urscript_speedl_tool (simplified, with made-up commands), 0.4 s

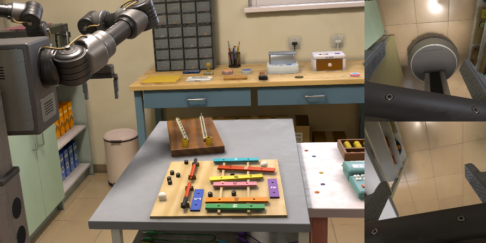R -345 432 1990, 0 100 0, -99 0 11, 110. L -579 377 2051, 0 100 0, 90 0 -44, 110. Base. Camera 1413, -2 27 96, 100 7 0

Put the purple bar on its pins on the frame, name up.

right: speedl(in_tool([0.000, 0.000, 0.000, 0.00, 0.00, 0.00]), a=5)
right: rq_move(0)
left: speedl(in_tool([0.000, 0.000, 0.000, 0.00, 0.00, 0.00]), a=5)
left: rq_move(0)
set_base([0.069, -0.001, -0.087])
